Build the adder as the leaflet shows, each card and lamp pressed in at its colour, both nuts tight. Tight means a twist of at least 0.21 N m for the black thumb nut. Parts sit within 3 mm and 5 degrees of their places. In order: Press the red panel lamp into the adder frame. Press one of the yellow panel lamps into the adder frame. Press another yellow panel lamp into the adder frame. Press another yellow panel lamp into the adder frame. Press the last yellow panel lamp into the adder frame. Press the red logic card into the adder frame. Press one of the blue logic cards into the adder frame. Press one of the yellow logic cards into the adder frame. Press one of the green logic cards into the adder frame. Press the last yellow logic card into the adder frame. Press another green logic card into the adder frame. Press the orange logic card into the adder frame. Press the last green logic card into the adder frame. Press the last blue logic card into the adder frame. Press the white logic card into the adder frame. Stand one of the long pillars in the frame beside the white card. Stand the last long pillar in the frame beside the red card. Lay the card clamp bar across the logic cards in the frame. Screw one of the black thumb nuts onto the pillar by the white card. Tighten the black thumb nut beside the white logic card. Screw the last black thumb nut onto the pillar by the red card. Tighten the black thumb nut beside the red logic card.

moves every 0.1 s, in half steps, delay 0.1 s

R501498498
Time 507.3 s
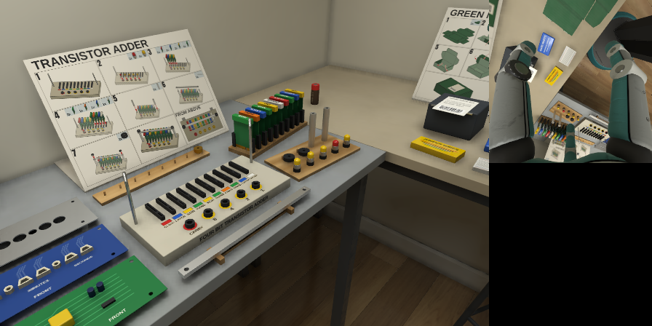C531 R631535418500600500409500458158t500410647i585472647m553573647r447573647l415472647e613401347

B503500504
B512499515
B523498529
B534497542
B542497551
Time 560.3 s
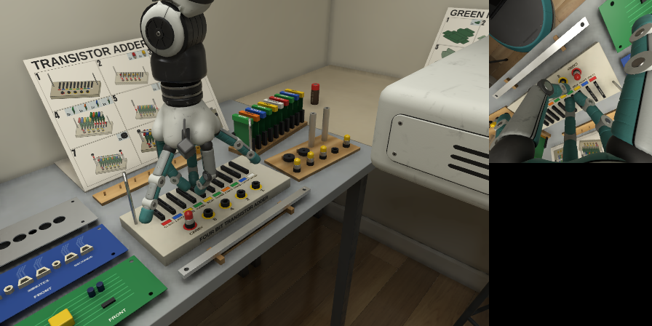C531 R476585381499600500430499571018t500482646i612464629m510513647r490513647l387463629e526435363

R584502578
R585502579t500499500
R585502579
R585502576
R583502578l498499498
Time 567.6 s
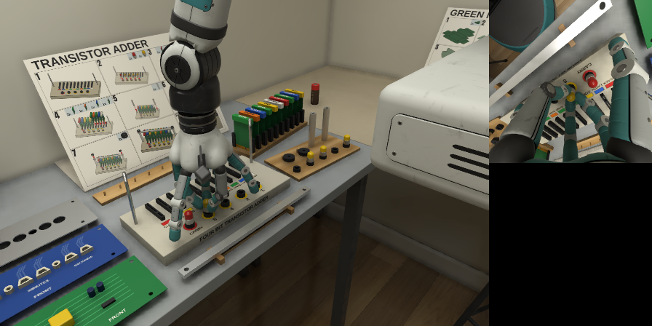C531 R477600382500600500430500572009t500489646i590471645m508511646r492510646l410471645e518445366

R503508500
R503510500
R503512500
hold
Rt500521486r511485489
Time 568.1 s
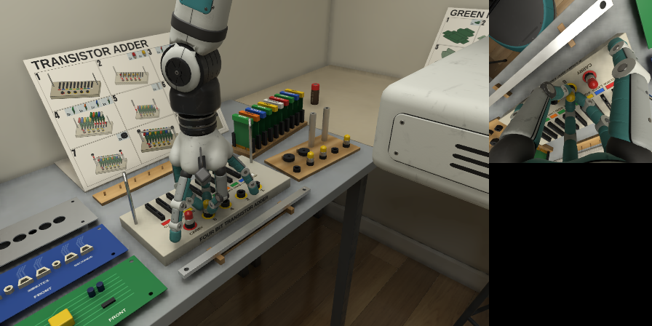C531 R477600382500600500430500572009t500489646i589471645m507510646r492510646l410471645e517445366

hold
hold
R503504500
R503500500
R503500500
hold
hold
R503498500
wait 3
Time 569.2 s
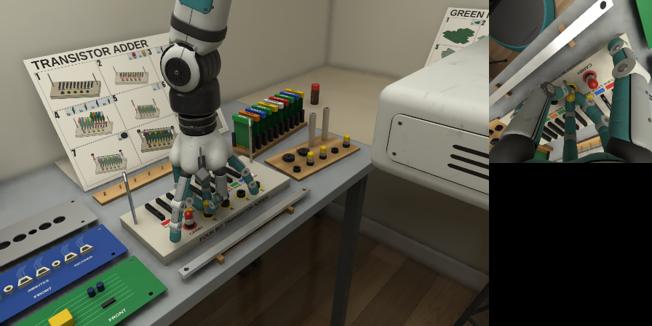C531 R477600382500600500430500572010t500488647i589471645m508511646r491511646l410471645e517445366

Rt500513492m493491493r507491493
R503500500t500502499m499498499r501498499
Rt500499500m500501500r500501500
hold
Rt500500499m500501500r500501500
R503496500t500499500m501501500r499501500
R503474500t500496499m503503499r497503499
R503448500t500491499i511497494m505507499r495507499l490497494
R504432501t500492500i516495491m504505500r496506500l485495491
R507432503i516495490r498504501l484495490
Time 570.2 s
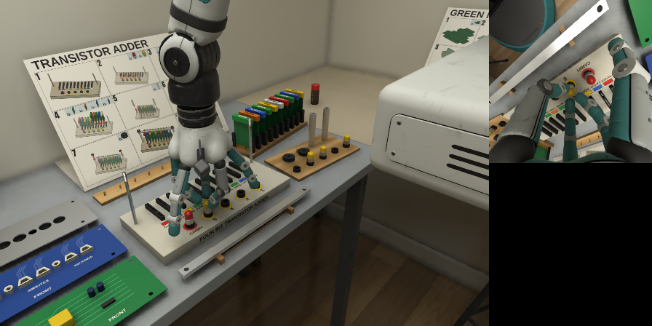C531 R477593382500600500430500572023t500481646i594470643m511516645r488516646l407470643e523439364

R519454515t500499501i514495490r500501501l486495490
R533478532i509497492l490497492
R558496552
R575500569i502499498
R585502576l498499498
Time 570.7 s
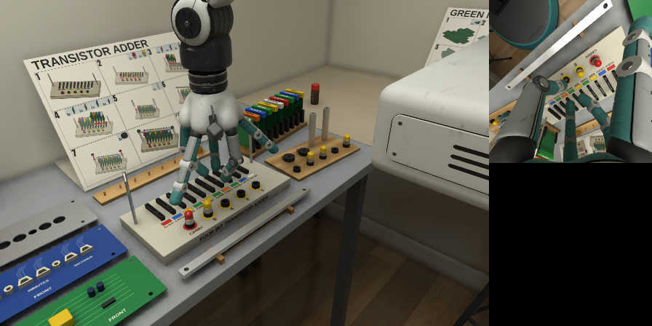C531 R486585390500600500430500572028t500478647i609464633m513518646r487518647l389464631e531433368

R584502578i502499498
R582502577i503499497
R585502576
R585502576i504499496
R585504576
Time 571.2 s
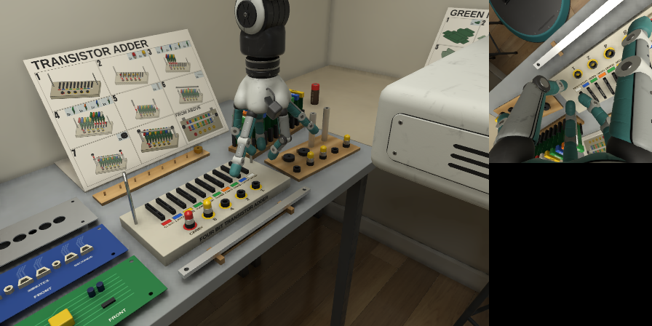C531 R509586410500600499430500572028t500478647i610464632m513518646r487518647l388463629e542432380

R585504576
R582508577
R571528568
R557548551
R533552529
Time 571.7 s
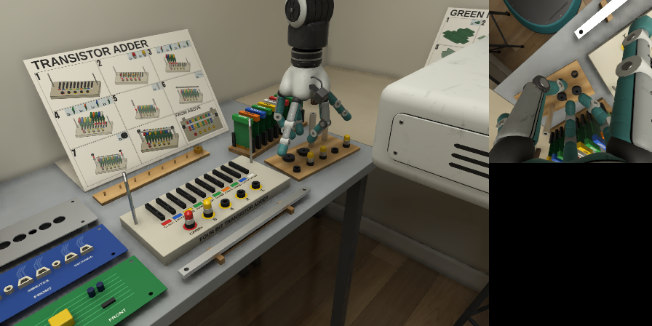C531 R528589428500600499430500572028t500478647i611464631m513518646r487518647l388463629e551435391

R514542511
R504524501
hold
R501498498
hold
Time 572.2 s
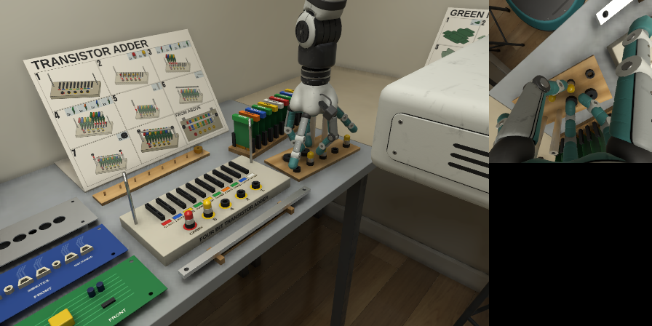C531 R532598432500600500430500572028t500478647i611464631m513518646r487518647l388463629e550441398

hold
hold
hold
hold
R501500498
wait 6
R501510498t500504500i502499498m499498501r502497500
R501522498t500506500m498497501r503496500
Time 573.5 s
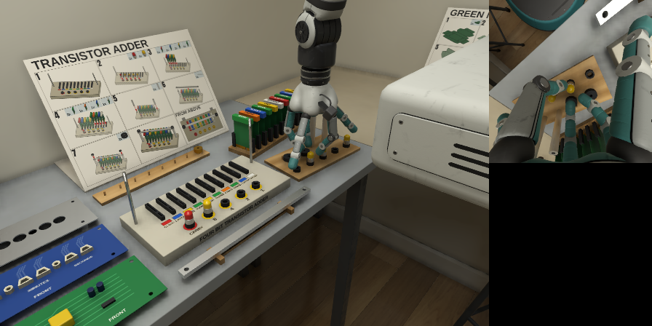C531 R532599432500600500430500572027t500479647i611464631m513518646r487518647l388463629e550442398

R501526498m497496500r503496500
R500520500t500506500m496495500r503496500
R501510498502498501500t500506500i502500498m496495500r503496500
Rt500506500m497495500r503495500
R503498500t500501499m496495499r504495499
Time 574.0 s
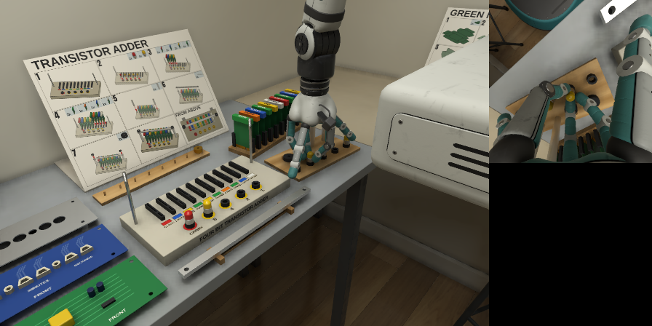C531 R532604432500600500430500571014t500487647i611464631m509513647r491513647l388463629e549445401

R502494501t500505497m497496497r503496497
R500472500t500513492i500500499m493491493r507491493l503501503
R497448495t500521487i497501502m490486489r510486489l506502505
R484442482t500523485i495502504m489485488r512484488
R467450465i495501504l506502505
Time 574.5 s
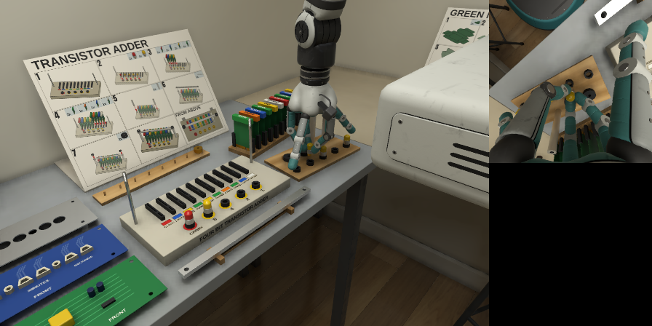C531 R530595430500600500430499571009t500489646i604466637m507511646r492511647l392465634e550439395

R442464445t500521486i497501502l506502505
R426476430498498499500i498500501r511484488l506502505
R419482422l506502504
R418484420499496502500l505502504
R418484420
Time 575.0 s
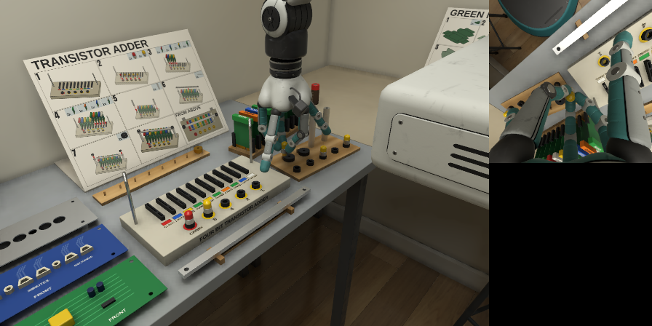C531 R511589413500600500429500570009t500489646i596468642m507511646r492511647l400467640e541434382

R419486422499498502500i503499498l504502503
R418488423499498502500l501500500
R420494425
R430512433499498502500l499500499
R445532447l503501502
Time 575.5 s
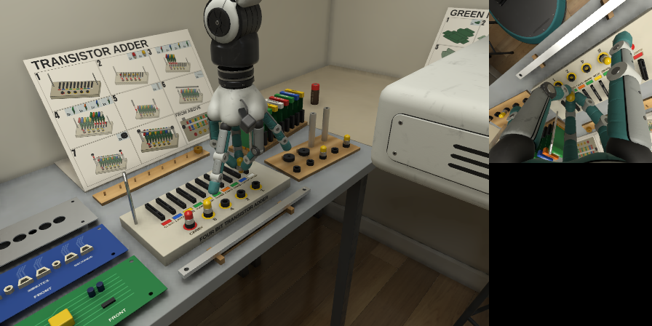C531 R489588393500600500427500569009t500489646i597468642m507511646r492511647l402468641e530435369

R468540469499498502500
R490538490
R501522498
hold
R503498500
